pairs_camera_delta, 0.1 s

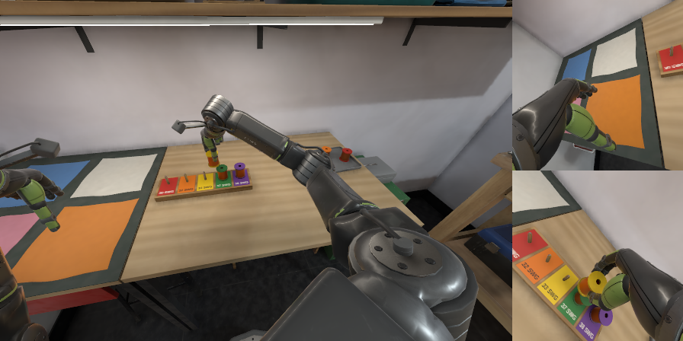R -159 -57 650, 1 76 65, -47 -57 67, 30, tips 14 24 124, 24 70 125, 6 69 125, -10 43 56, -22 42 51. L -455 85 404, 0 77 64, 63 50 -59, 96, tips 15 12 123, 21 -106 124, 4 -106 125, -13 -107 122, -28 -104 102. Base. Head -39 40. Camera 1335, 0 -76 -65

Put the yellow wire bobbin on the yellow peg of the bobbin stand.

R: position x=-23 y=+5 z=+0 rotation rx=+0.1 ry=-0.8 rz=-0.5 grip=-14 thumb thumb_x=+2 thumb_y=+20 thumb_z=-6 index index_x=-1 index_y=-10 index_z=-2 middle middle_x=+0 middle_y=-10 middle_z=-4 ring ring_x=+0 ring_y=+0 ring_z=+0 little little_x=+0 little_y=+0 little_z=+0 | L: rotation rx=+0.1 ry=+0.0 rz=+0.0 | base forward=+0 left=+0 turn_left=+0.0
